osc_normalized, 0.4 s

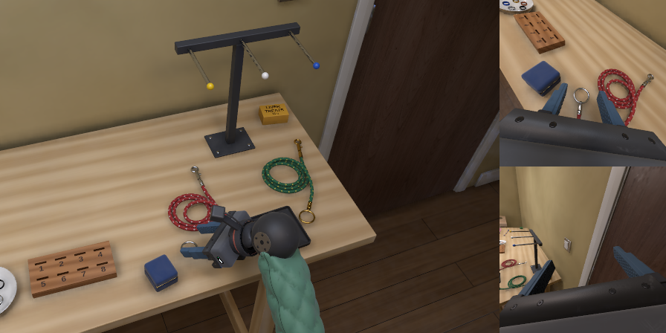R 829 -20 1373, 65 76 -7, 70 -56 43, 110. L 607 752 913, 59 51 -62, 65 -76 0, 56. Camera 13 980 1838, 59 -33 -73, -39 -92 9

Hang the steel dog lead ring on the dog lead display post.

[0.002, 0.002, -0.001, 0.000, 0.000, 0.000, -1.00, 0.064, 0.031, -0.171, 0.000, 0.000, 0.000, -0.02]
